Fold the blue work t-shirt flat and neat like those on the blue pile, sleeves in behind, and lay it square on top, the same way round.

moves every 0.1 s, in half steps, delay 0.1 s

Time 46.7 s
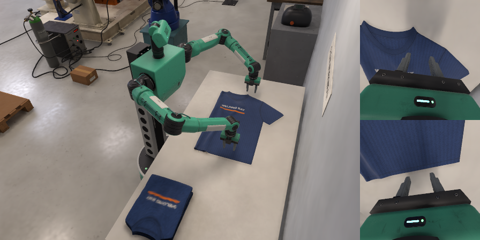C543 R558839536500600500592500460053e477746504 L619837678501600500592499460050e567755752

R524540495 L517542496
R518536494 L513534498
R517534496 L510532497
R514532495 L508530497
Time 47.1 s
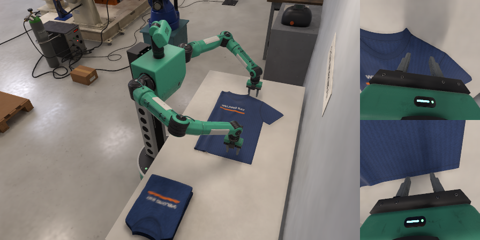C543 R563847535500600500592500460053e481753507 L623846677500600500592500460050e570758748

R510528497 L508528497
R506524498 L504524499
R503522498 L502522499
R499520498 L497518500
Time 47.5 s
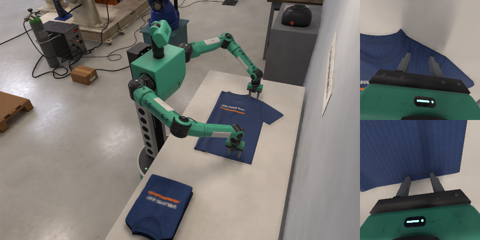C543 R566854534500600500592500460053e484758510 L625853677500600500592499460050e572761745

R499518498 L497516500
R497514500 L497514500
R498512501 L497512500
R498510501 L498510501
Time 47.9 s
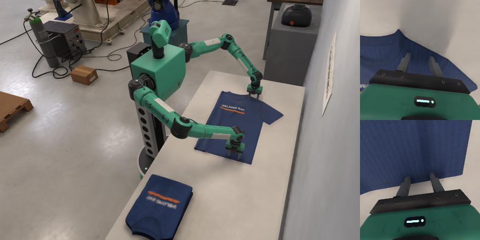C543 R566858534500600500592500460053e485760511 L625857677501600500592499460050e573762744

R497508500 L498510501
R497506500500500500497
hold
hold
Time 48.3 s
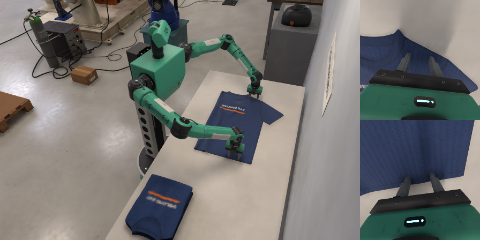C543 R566859534500600500592500460051e485761511 L625857677500600500592499460050e573763744

hold
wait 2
R497504500500500500494 L496506501500500500494
R496504501500500500490 L494504502500500500490
R493504500 L494504502
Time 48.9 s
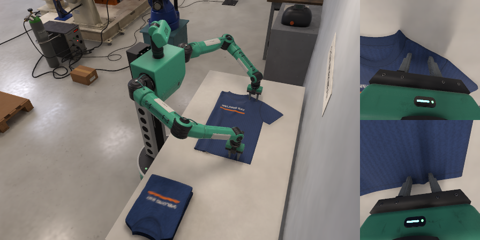C543 R566859534500600500592500460041e485762512 L625857677500600500592500460041e573763743

R493504500500500500496 L492504503500500497496
R491504501
R491504501500500500495 L492504503500500500495
R491504501 L491504504
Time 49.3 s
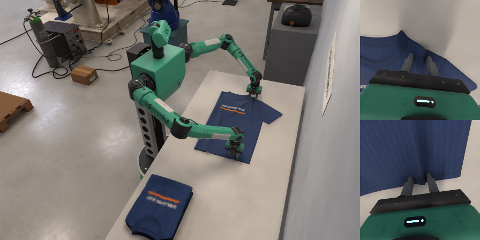C543 R565859535500600500592500460032e485761511 L624857677501600499592499460032e572763744

R493504500500500500496 L492504503500500500497
R491504501 L492504503
R491504501500500500496 L492504503502500499495
R491504501 L491504504
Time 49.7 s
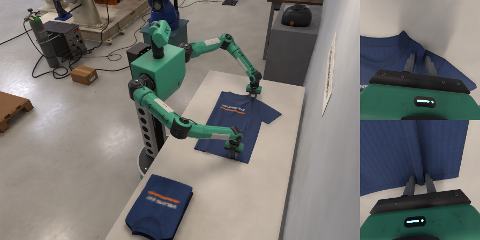C543 R564859535500600500592499460024e484761511 L623857677501600499592499460024e572762745

R491504501500500500496 L492504503501500502496
R491504501 L492504503
R493504500500500500496 L492504503500500500496
R491504501
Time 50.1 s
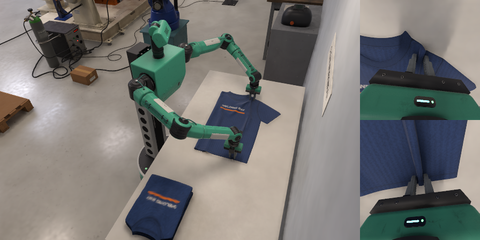C543 R564859535501600500592499460017e484761510 L623857678500600500592500460016e572762745

R491504501500500500495 L492504503500500500495
R491504501 L491504504
R493504500501502502497 L492504503500500500497
R491504501 L492504503
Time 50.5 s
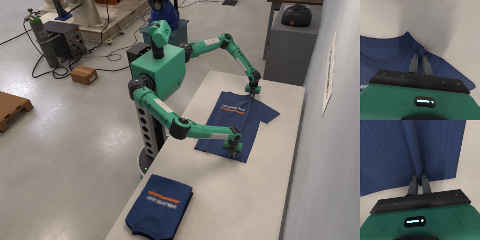C543 R563859536501600500592499460009e483760510 L622857678501600499592499460009e571762746

R491504501500500500497 L492504503503500500497
R490504500 L492504503
L492504503
R491504501 L491504504500500500500
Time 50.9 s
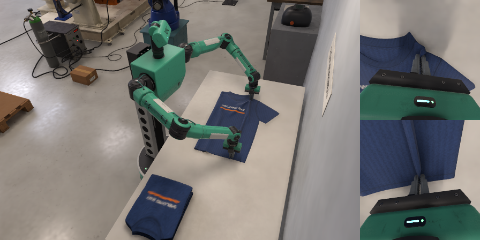C543 R562859536501600500592499460005e483760509 L621857678501600500592499460004e571762746

R491504501
hold
hold
hold
